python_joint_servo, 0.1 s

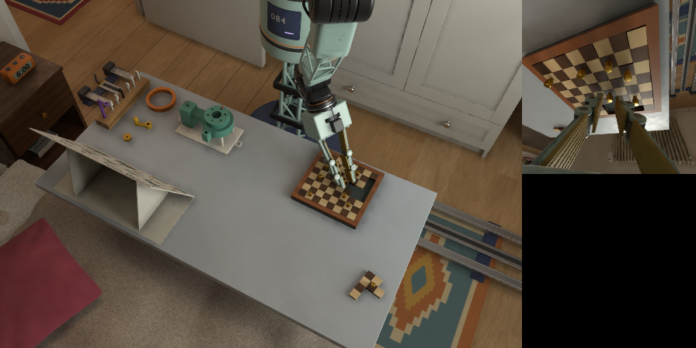R joints -31 72 139 -19 -65 -16, 493 398 53, 29 52 -80, -87 49 0, 27. Torso joints 346. Camera 1377 594 1350, -49 -28 -83, -47 88 -1
arm.servo_j([-0.544, 1.259, 2.425, -0.335, -1.139, -0.282])
arm.gripper.move(0.027)
torso.move(0.346)

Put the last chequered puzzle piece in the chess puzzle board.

arm.servo_j([-0.544, 1.256, 2.428, -0.335, -1.138, -0.281])
